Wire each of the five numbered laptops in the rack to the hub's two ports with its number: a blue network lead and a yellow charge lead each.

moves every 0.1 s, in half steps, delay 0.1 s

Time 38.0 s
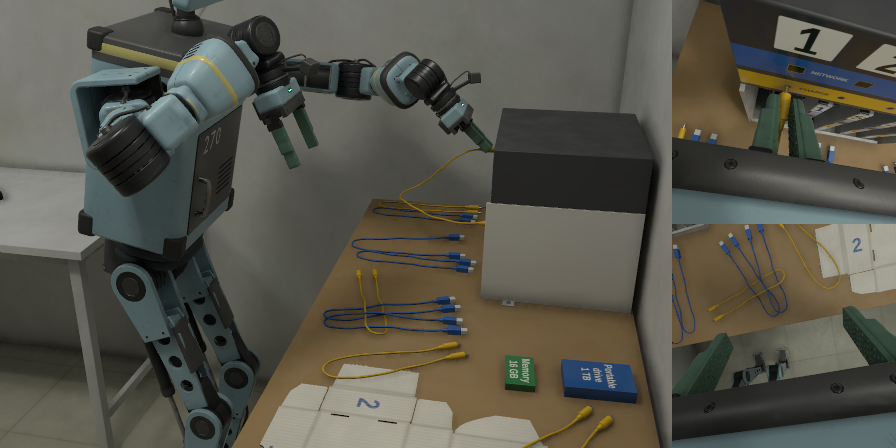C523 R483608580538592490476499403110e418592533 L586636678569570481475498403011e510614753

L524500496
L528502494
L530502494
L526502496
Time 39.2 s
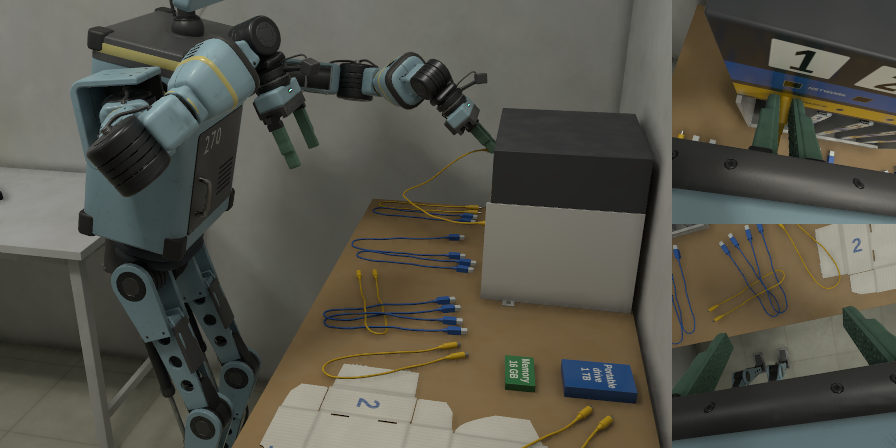C523 R483608580538592490476500403110e418592533 L588636677569570481475499403011e510614751

hold
hold
hold
L498500500
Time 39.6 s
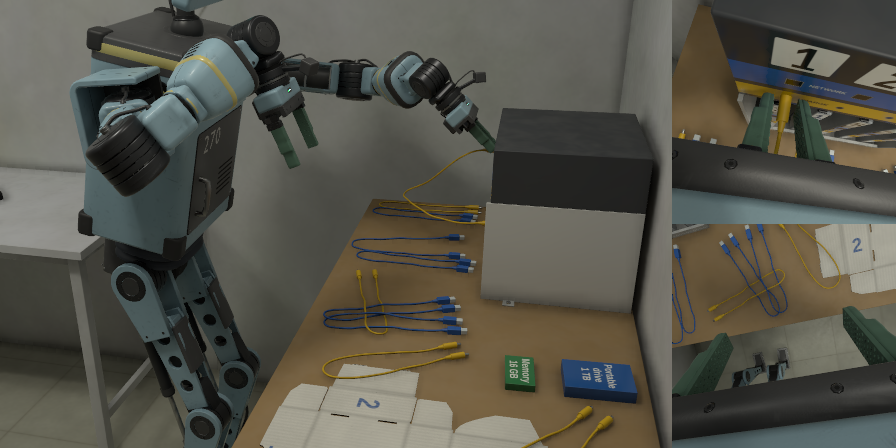C523 R483608580538592490476499403110e418592533 L588635678569570481475498403022e510613752

L480486505
L461470513
L458468527
L465476541
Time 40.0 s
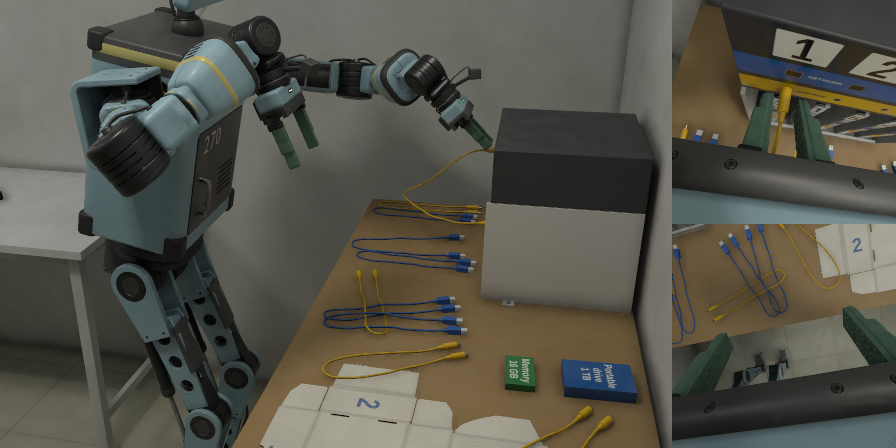C523 R483608580538592490476500403110e418592533 L582631679569570481475499403022e509612757

L480490562500498500500e482492559
L492504579e475498570
L496528586498498500500e467510576
L496556583
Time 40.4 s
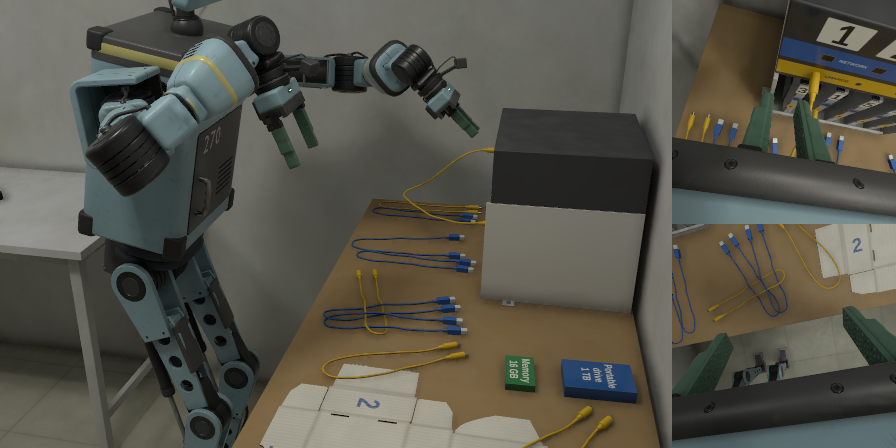C523 R483608580538592490476500403110e418592533 L578632696569569481476498403022e504613771

L498582554
L500600526
L498612506
L500610502e488540499
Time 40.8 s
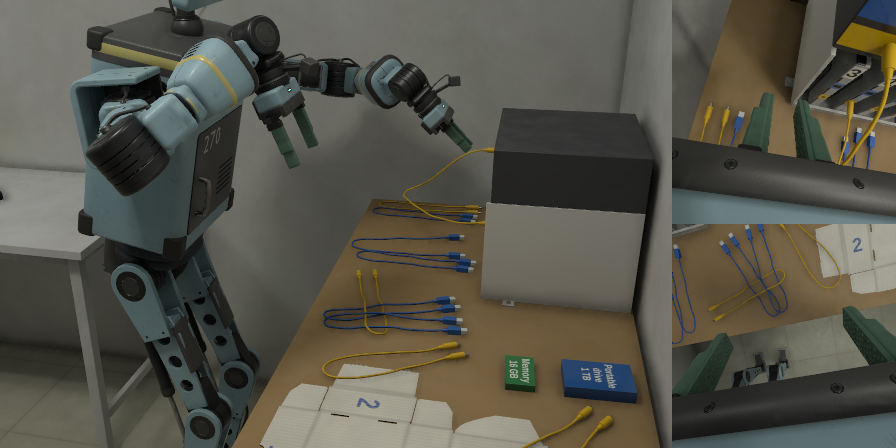C523 R483608580538592490476500403110e418592533 L578649703569570481476498403022e498621778

L500610500
L498610496
L493608482
L485594463500500498500
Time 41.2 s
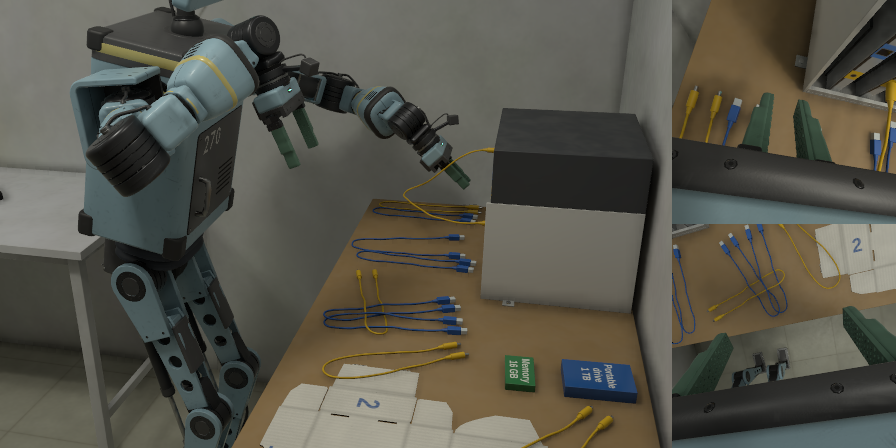C523 R483608580538592490476499403110e418592533 L578673703569570481476498403022e496631775

L475562434500498496500
L468532410500496494500e510536437
L465510398499496492500e513528429
L462504394499496492500e511528423
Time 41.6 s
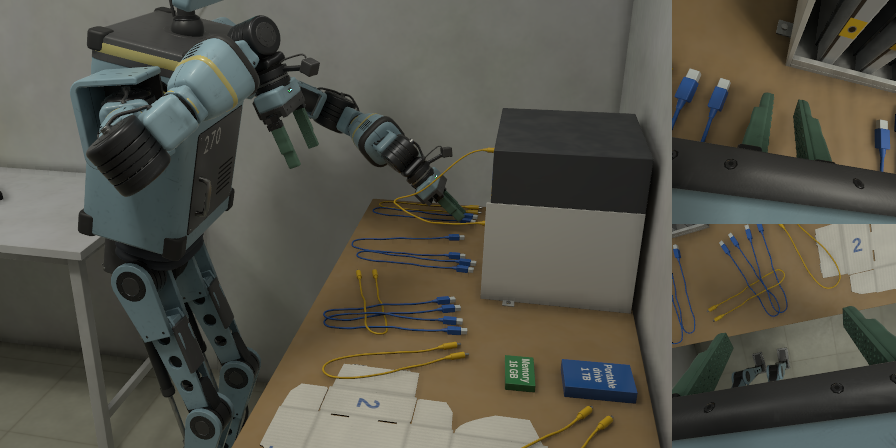C523 R483607580538592490476499403110e418592533 L572684688572568482478498403022e497639762

L460504395499496492500e508530417
L463502398497496492500e504528417
L470502416498496494500e501520428
L477500435500498496500
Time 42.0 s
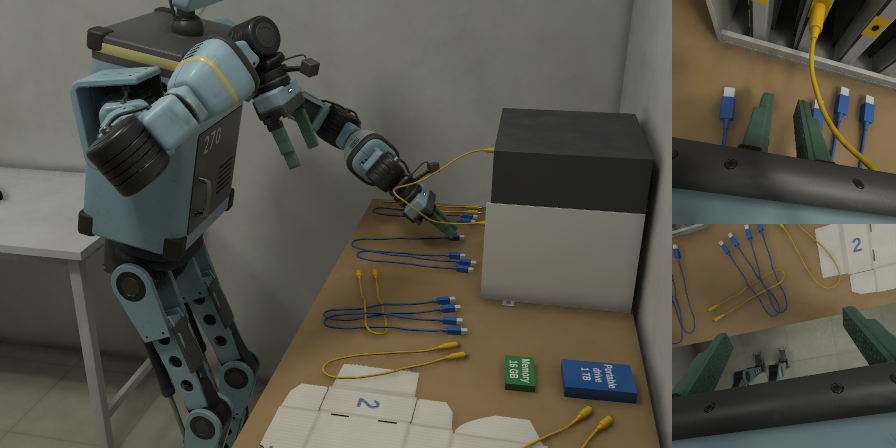C523 R483608580538592490476499403110e418592533 L565685666576563484481498402022e499645745

L488500467
hold
L500500500
hold
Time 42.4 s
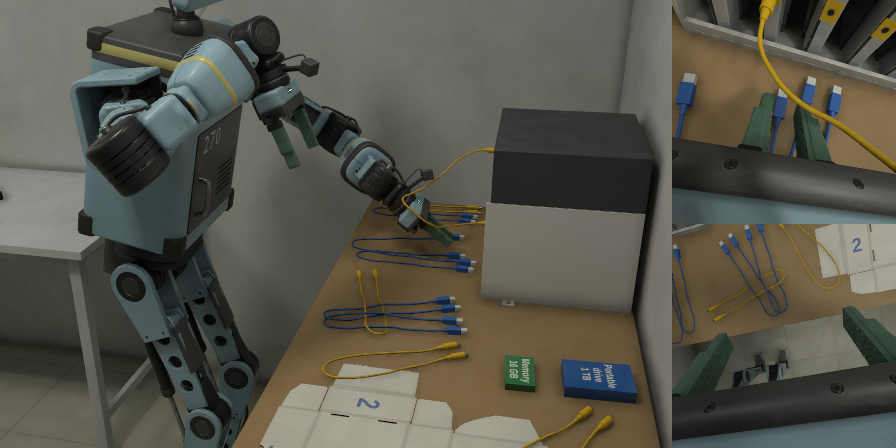C523 R483608580538592490476499403110e418592533 L563685660576563484481498402022e498646741

L500502500
L508516499
L516532497500502500500
L514540497500504498500
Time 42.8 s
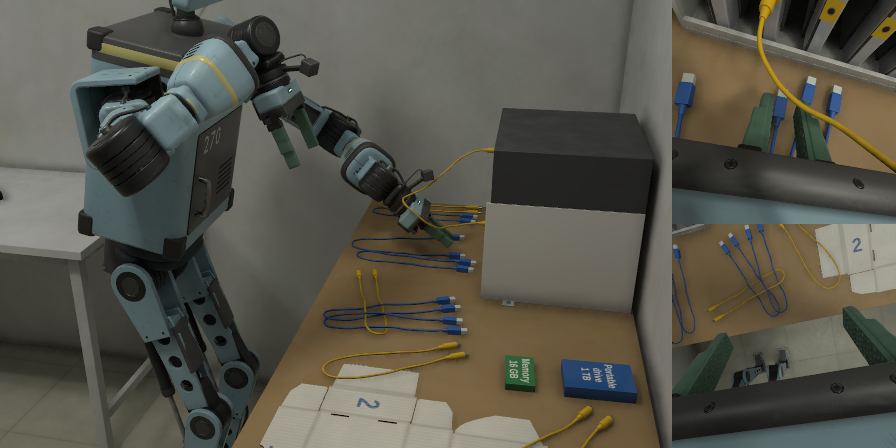C523 R483608580538592490476499403110e418592533 L564687659576563484481498402022e498647740

L508536499
L502522500
hold
L500500500
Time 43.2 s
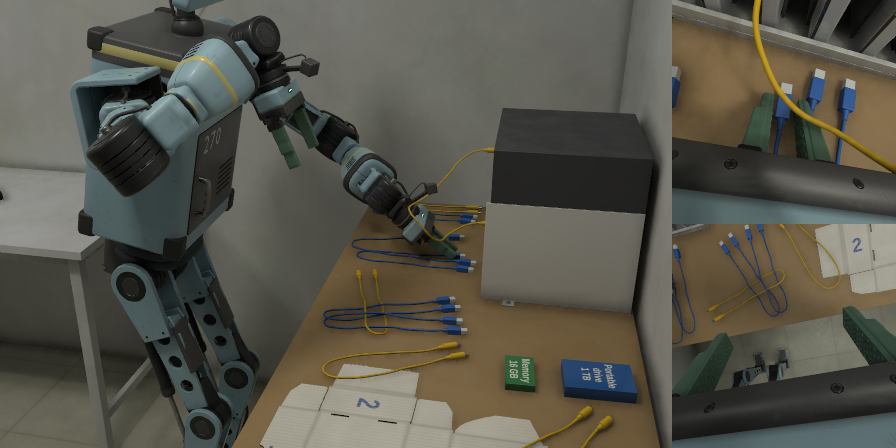C523 R483608580538592490476499403110e418592533 L565693659577562483480498402022e497648739

hold
L500500500500500502478
hold
hold
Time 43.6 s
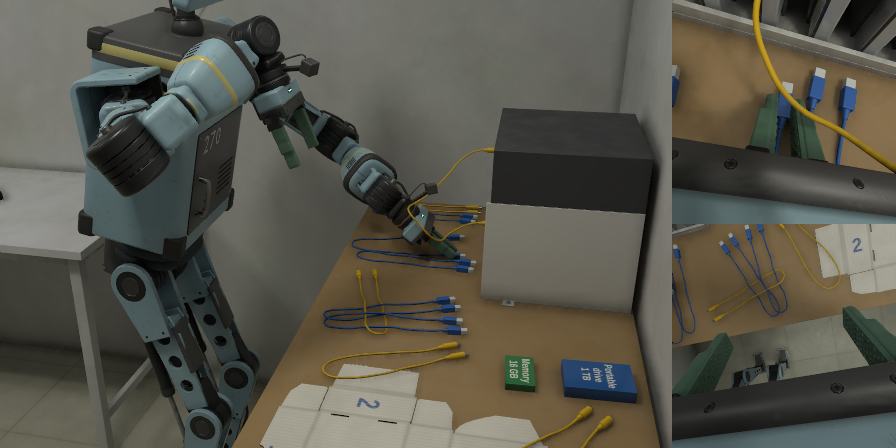C523 R483608580538592490476499403110e418592533 L565693659576562483480498402013e497648739

hold
L500498500
L496482502
L495468508
L499470518498500500500
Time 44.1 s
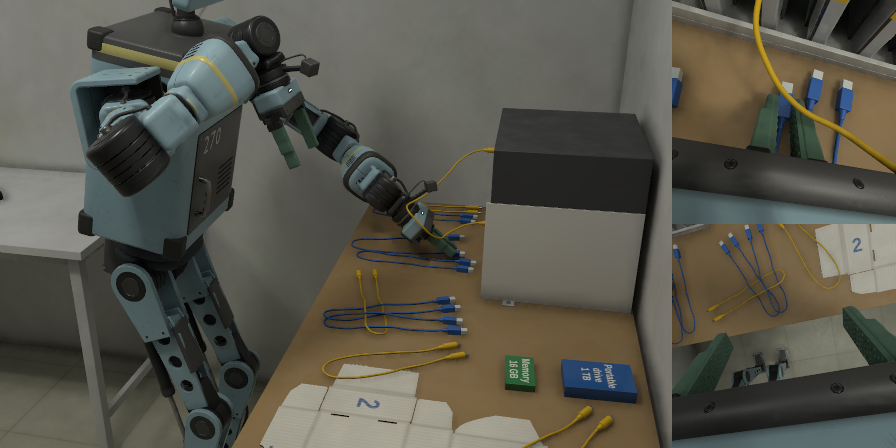C523 R483608580538592490476500403110e418592533 L564690659576562483479498402013e497647741

L504482532e506486534
L514490551e503484548
L523494571500502500500e500484562
L526500582e495484571
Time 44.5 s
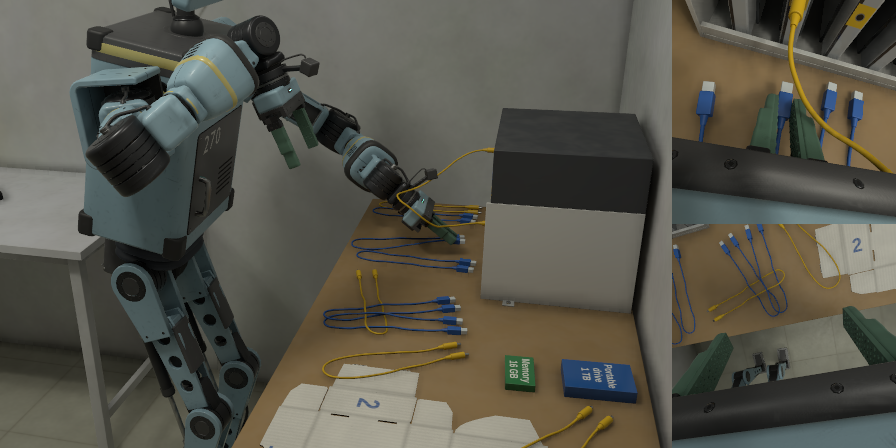C523 R483608580538592490476500403110e418592533 L567687670576562482479497402013e498644751

L526498586
L525488570500502500500
L522480553
L520462529
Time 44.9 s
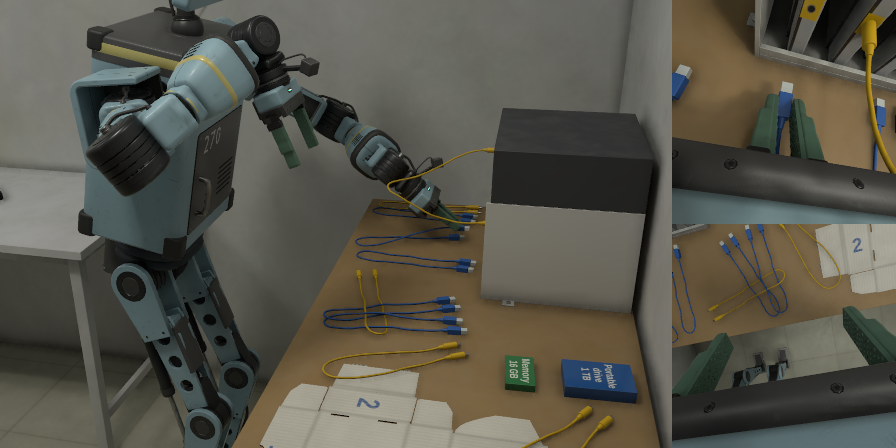C523 R483608580538592490476500403110e418592533 L572684686576562481478497403013e496641763

L519446509
L520428497502502500500e520462503
L519418491e524458498
L518426477500502500500e523466484
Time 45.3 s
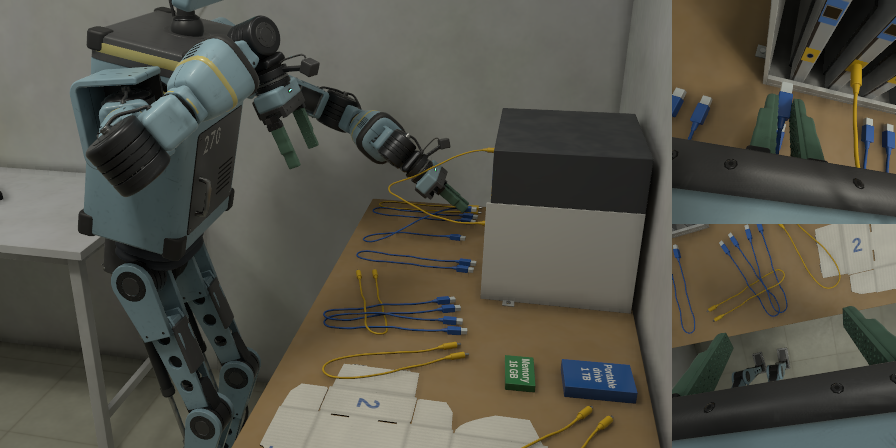C523 R483608580538592490476499403110e418592533 L576670685576562481477498403013e500634765

L515444457
L511466435
L508484419
L505492423
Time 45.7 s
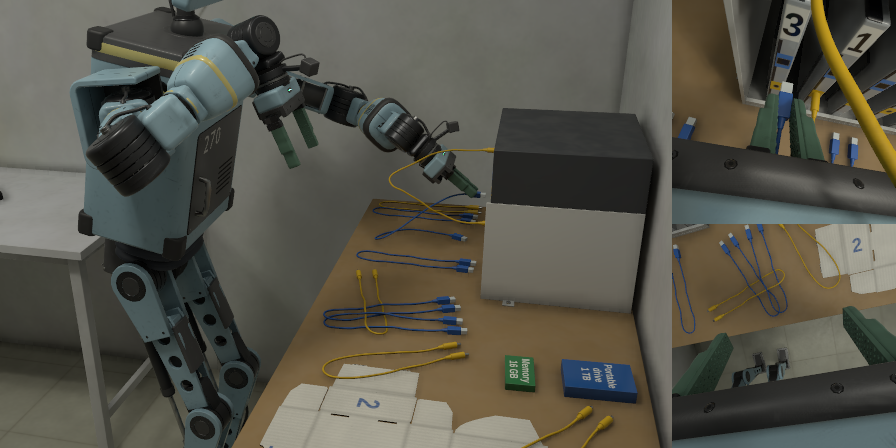C523 R483608580538592490476499403110e418592533 L579662671576562480476498403013e505631753

L504494440
L502498468
hold
hold
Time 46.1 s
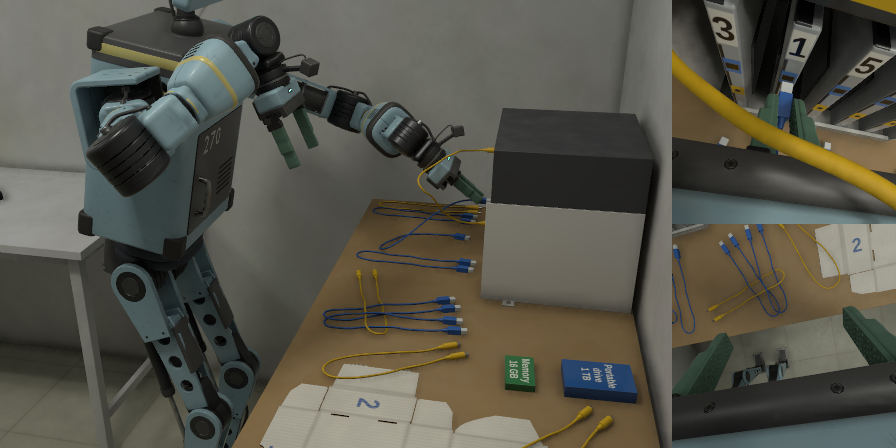C523 R483608580538592490476499403110e418592533 L579661665576562480476498403013e506632745

hold
hold
hold
L502500498
L506502498
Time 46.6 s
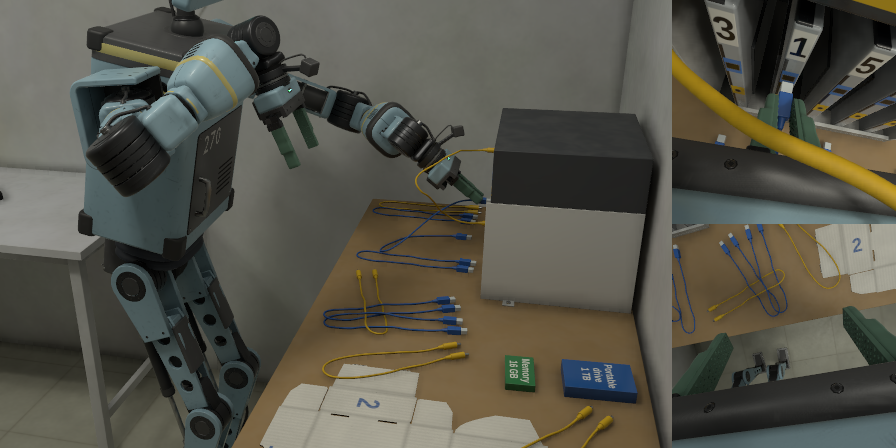C523 R483608580538592490476499403110e418592533 L579662665576562480476498403013e506632745

L510500497e504490496
L510500497
L512498497
L514502495
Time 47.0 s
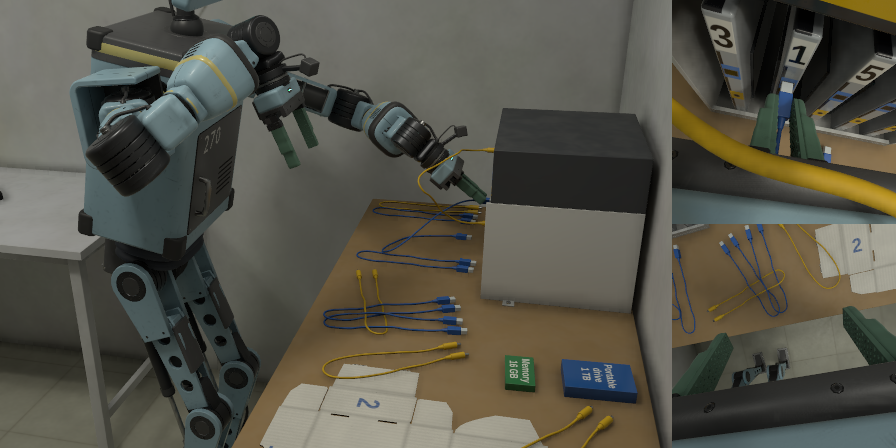C523 R483608580538592490476499403110e418592533 L581662664576562480476498403013e506630744

L520500495
L526500494
L526500494
L526502496
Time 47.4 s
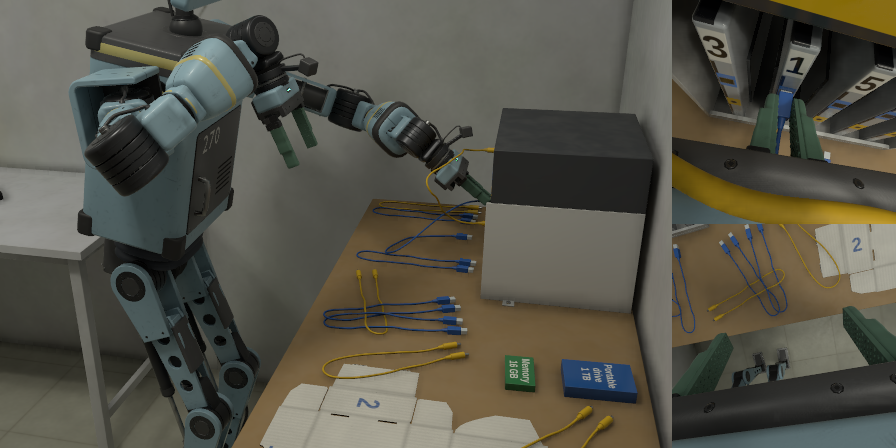C523 R482607580538592490476499403110e418592533 L584662663575563480476498403013e507630742

L522502496500500498500
hold
L512500499
L504500502500500496500
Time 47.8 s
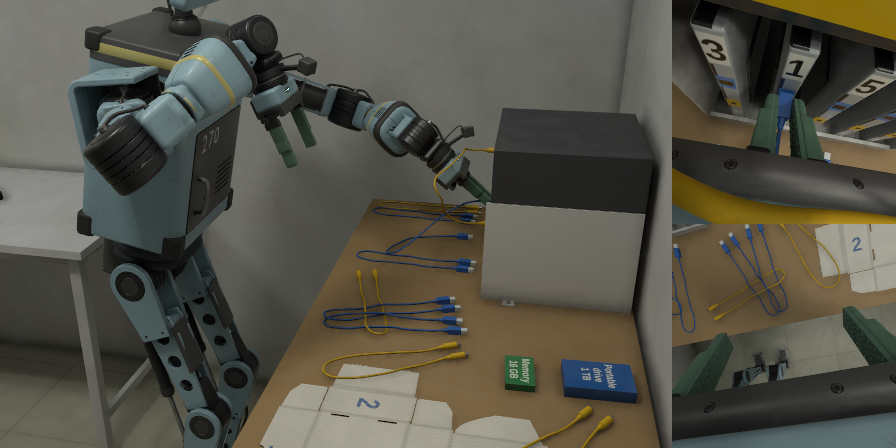C523 R483607580538592490476499403110e418592533 L584662663575563480476498403013e507630742

hold
L504500500
hold
hold
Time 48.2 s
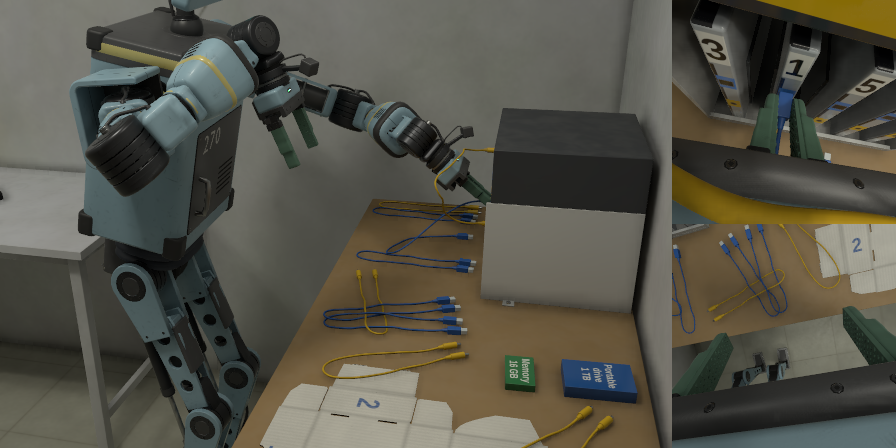C523 R483608580538592490476499403110e418592533 L584662663575563480476498403013e507630742

hold
L504498500500500498510
L504498500500500498509
hold
L500502500
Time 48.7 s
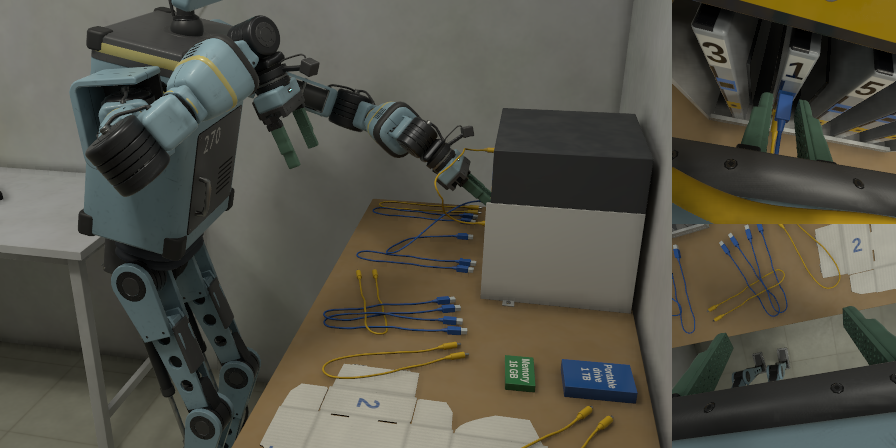C523 R483608580538592490476499403110e418592533 L585661663576562480476498403022e507630742

L496498502
L480486505
L465474511
L462472523500500502500
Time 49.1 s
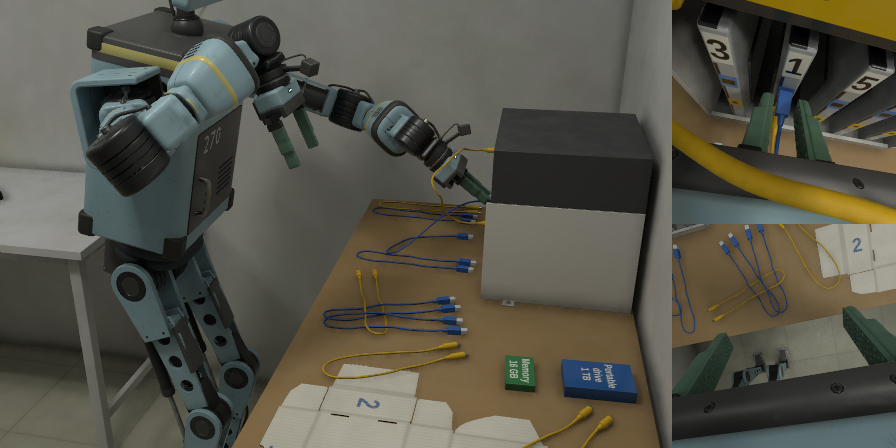C523 R483608580538592490476500403110e418592533 L579658665576562480476498403022e506630745

L470478532500500504500
L485488547500500506500e499486544
L500500558503500510500
L507508568503500510500
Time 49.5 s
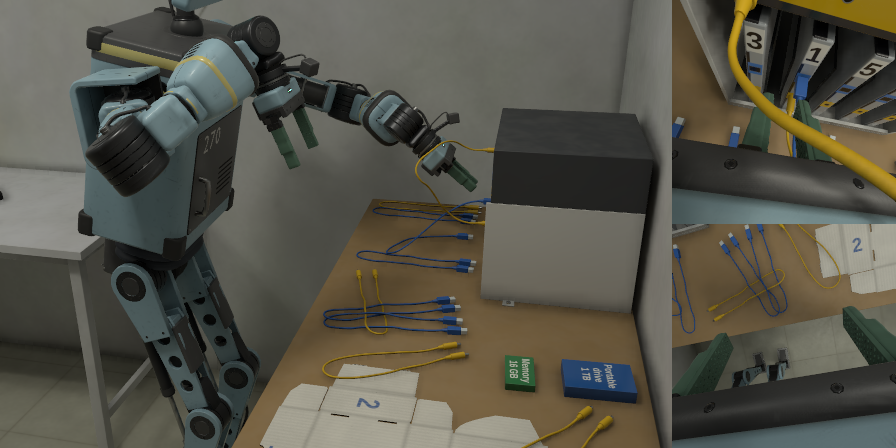C523 R483608580538592490476500403110e418592533 L577656674573565480475498403022e506628755

L505514568501498510500
L496532554501496508500
L486548535502494504500
L475570522502492502500e483526515
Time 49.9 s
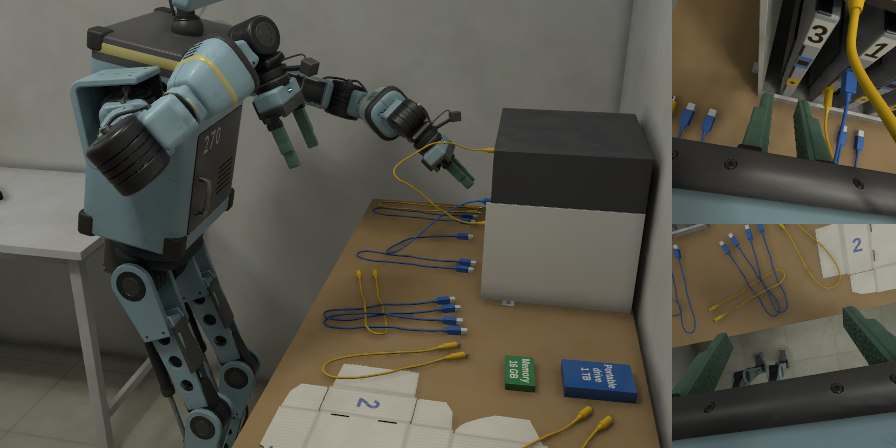C523 R483608580538592490476499403110e418592533 L575664686570569484479498402022e502629763

L467580512500490502500e482534507
L463586509500488502500e480542499
L464584505500486500500e481544491
L474562494500484500500
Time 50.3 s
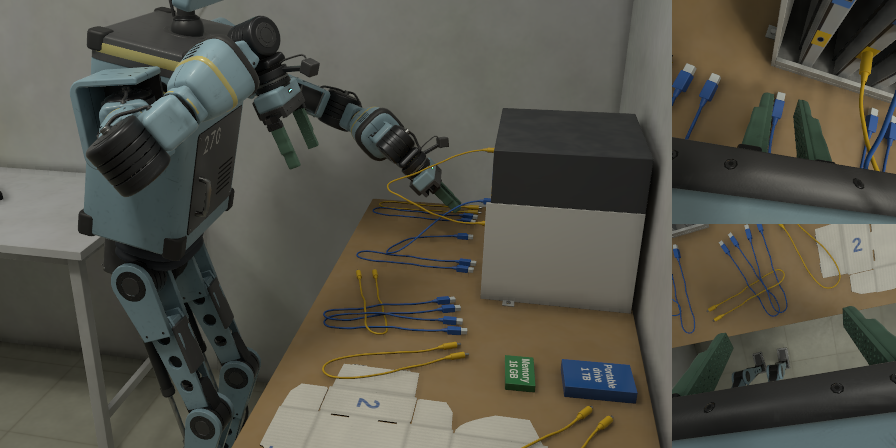C523 R483608580538592490476499403110e418592533 L569680687571570489487498401022e498637763

L483538485500484500500
L491516487500488500500
L498506494
hold
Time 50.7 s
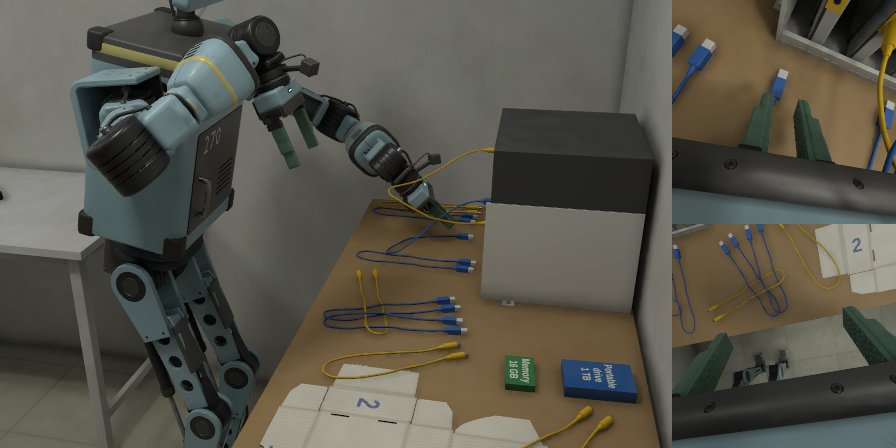C523 R483608580538592490476500403110e418592533 L566685685571570495495498400022e498641759

hold
hold
L518508503500510500500
L534516506500520500500
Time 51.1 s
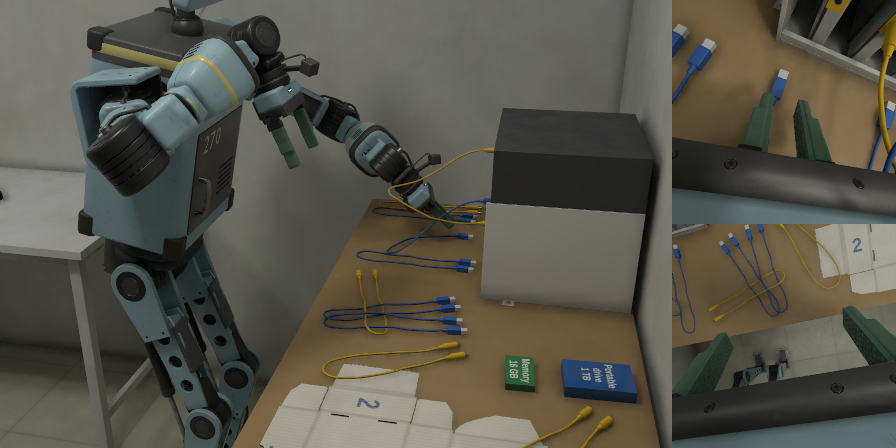C523 R483608580538592490476500403110e418592533 L569686685571570492490498400022e498641759

L539522509500522500500
L530524506500520500500
L518530503500512500500
L506530500
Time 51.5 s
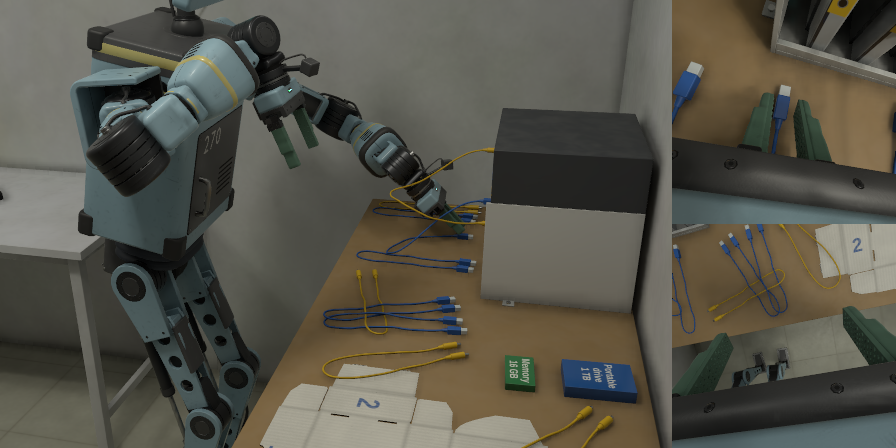C523 R483608580538592490476499403110e418592533 L575691687570570484479498402022e498640761

L500520498500502500500
hold
hold
hold
L500500500500500500478
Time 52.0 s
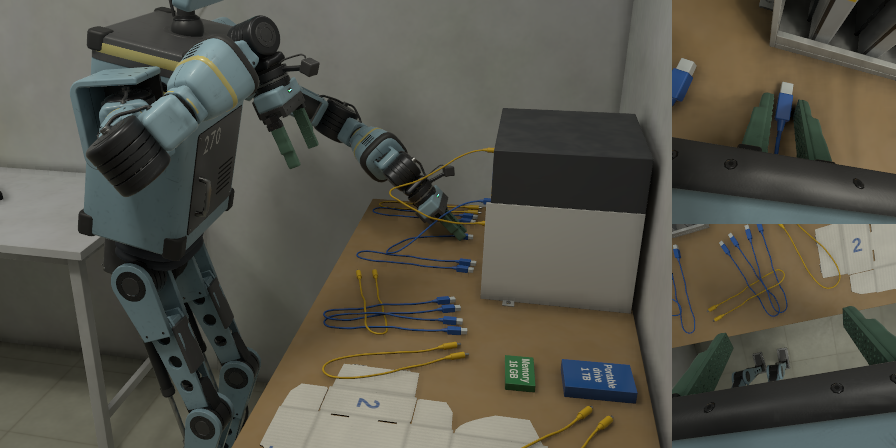C523 R483608580538592490476499403110e418592533 L575693686569570483478498402022e497641760

hold
hold
hold
L500496500
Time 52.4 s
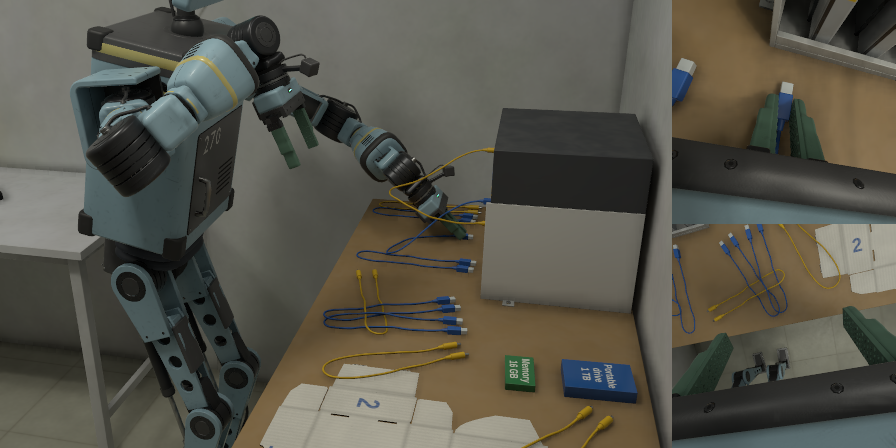C523 R483608580538592490476499403110e418592533 L575693686569570483478498402013e497641760

L498476502
L496456506500500498500e507478518
L499452520
L505462536500502500500
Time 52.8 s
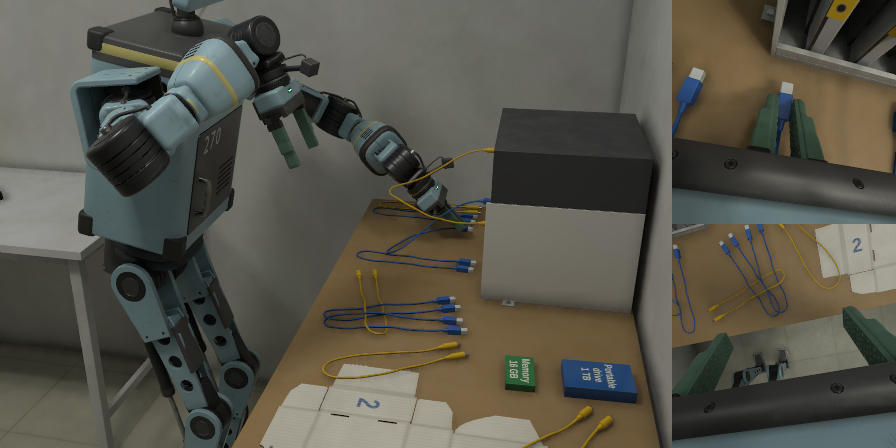C523 R483608580538592490476500403110e418592533 L574686688570569483478498402013e498638764

L514474555
L519480567500502500500
L516466559
L513440543500502500500
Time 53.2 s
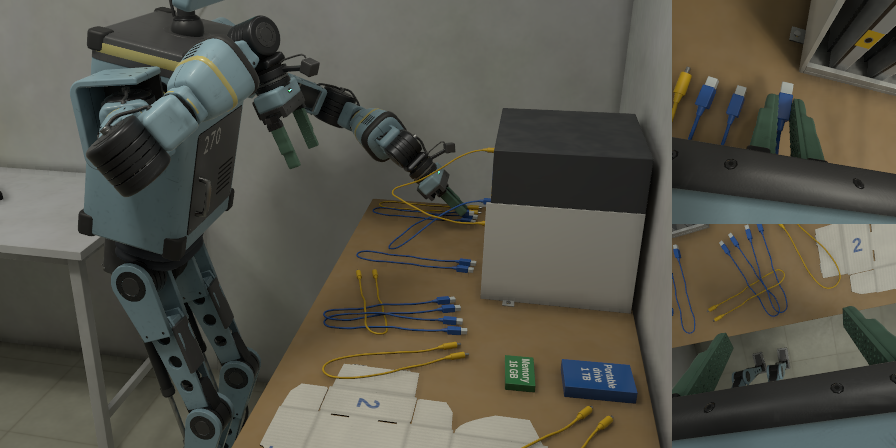C523 R483608580538592490476499403110e418592533 L577678702570569482477498403013e496633773

L508418522e506454526
L502406506e511452515
L502398498e513454507
L502398498e514458503
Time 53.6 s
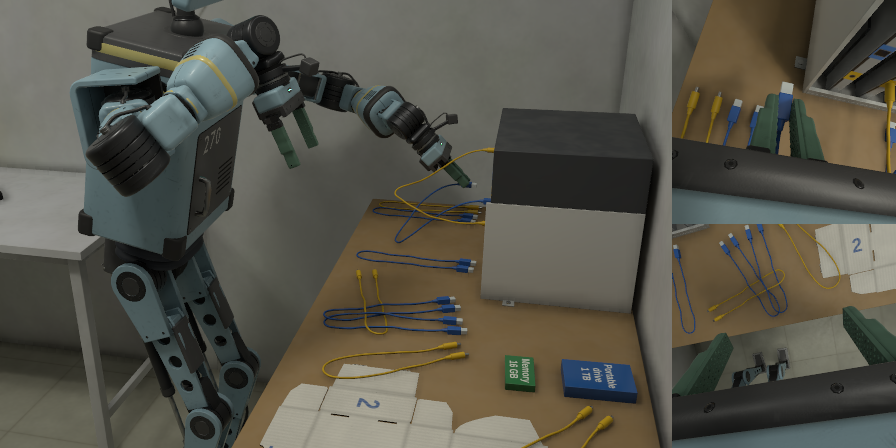C523 R483608580538592490476499403110e418592533 L578661703570569482476499403013e498624777

L504394500e514456501
L502396498e514458499
L504398494e514458493
L501410488
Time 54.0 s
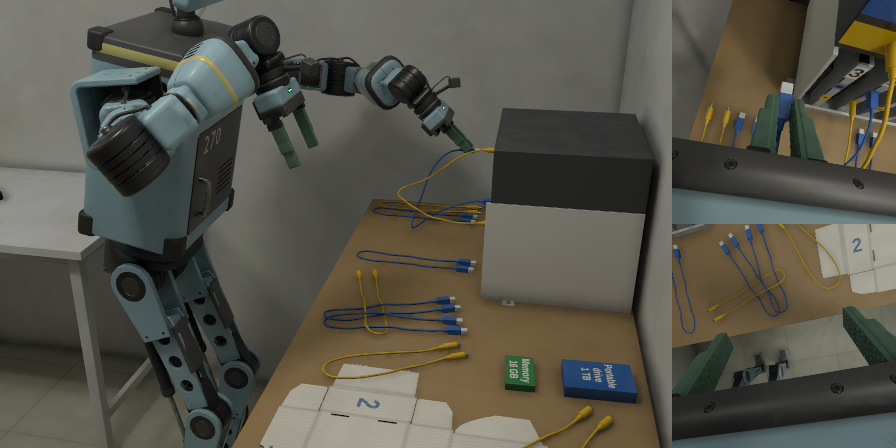C523 R483608580538592490476499403110e418592533 L578639703570569482476499403013e501615777

L500430466
L498454442
L504476417
L512486409500500500500
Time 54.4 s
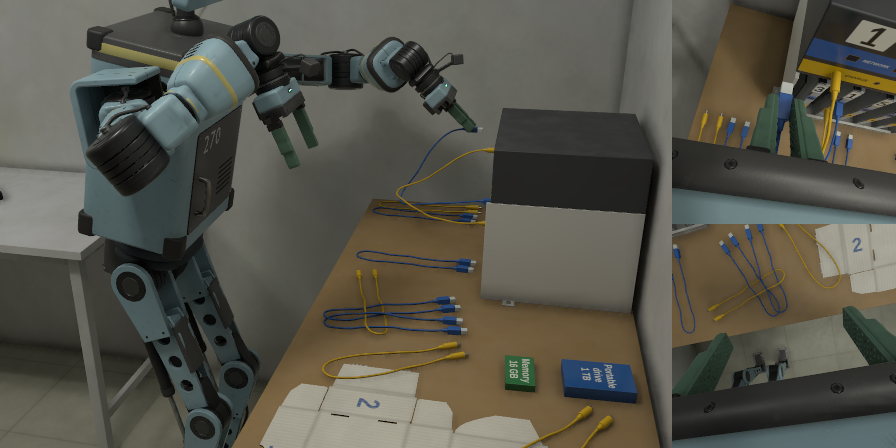C523 R483608580538592490476499403110e418592533 L578627692570569482476498403013e506610767

L516496421
L520496442e518488445
L514500471
hold
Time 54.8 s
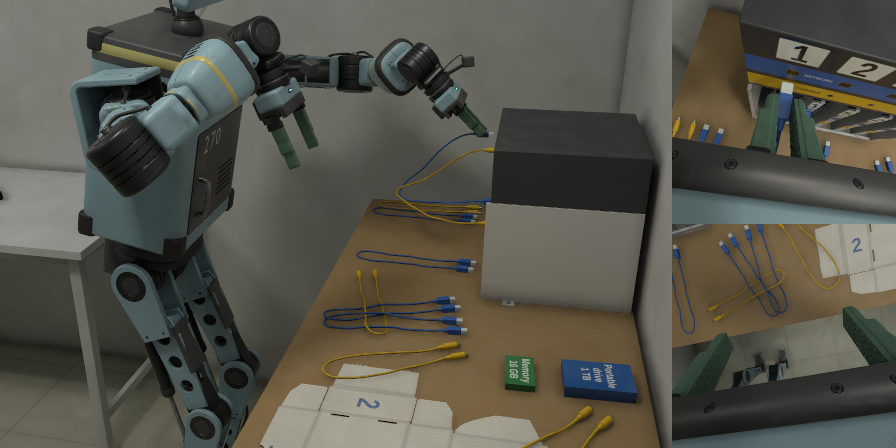C523 R483608580538592490476499403110e418592533 L582627679569570482476499403013e510609755

hold
L500500502
L500500500500500502500
hold
